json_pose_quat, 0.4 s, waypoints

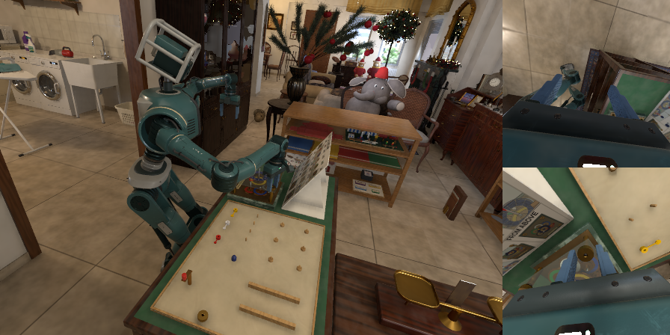R 497 -206 105, 0 2 -100, -70 -71 -1, 36. L 299 360 240, 0 0 -100, 92 -38 0, 86. Base. Camera 281 -1164 714, 10 88 -47, 99 -7 9
{"right": {"position": [0.497, -0.206, 0.105], "rotation": [0.009, -0.925, 0.380, 0.002], "gripper": 0.036}, "left": {"position": [0.299, 0.360, 0.240], "rotation": [0.001, 0.831, 0.557, -0.002], "gripper": 0.086}, "base": [0.000, 0.000, 0.000]}

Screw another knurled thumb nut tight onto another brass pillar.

{"right": {"position": [0.497, -0.206, 0.106], "rotation": [0.010, -0.997, -0.073, -0.008]}}
